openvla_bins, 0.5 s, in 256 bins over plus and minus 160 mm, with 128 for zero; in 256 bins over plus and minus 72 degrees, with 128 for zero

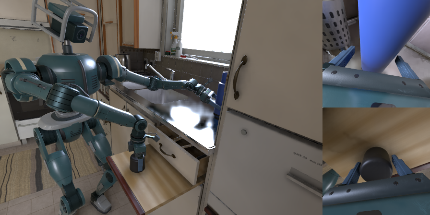R -111 260 828, -6 92 38, 33 38 -87, 81. L 348 -17 1011, 79 58 -21, -46 32 -83, 110. Camera 1289, 6 -93 -36

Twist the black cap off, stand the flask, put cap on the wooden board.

131 83 110 128 128 128 255 77 87 140 128 128 128 255
